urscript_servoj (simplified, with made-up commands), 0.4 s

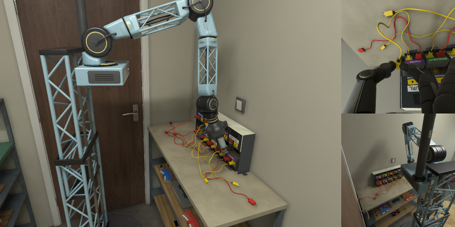R joints -2 66 -15 114 -34 -26 -57, 680 -115 178, 38 -1 -92, 1 100 0, 7, tips 0 -17 175, 30 127 155, 0 13 177, -30 126 155. Torso joints 954. Base. Camera 285 -1076 737, 11 94 -34, 99 -11 2
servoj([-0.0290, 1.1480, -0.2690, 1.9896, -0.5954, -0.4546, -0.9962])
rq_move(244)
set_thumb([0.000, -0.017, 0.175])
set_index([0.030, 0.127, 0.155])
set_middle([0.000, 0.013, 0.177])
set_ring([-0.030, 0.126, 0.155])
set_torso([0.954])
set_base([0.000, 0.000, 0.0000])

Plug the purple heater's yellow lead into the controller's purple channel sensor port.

servoj([-0.1769, 1.0973, -0.2549, 2.0562, -0.5879, -0.4591, -1.0471])
rq_move(255)
set_thumb([0.000, 0.006, 0.163])
set_middle([0.000, -0.022, 0.157])
set_ring([-0.030, 0.126, 0.156])
set_base([0.000, 0.000, 0.0001])
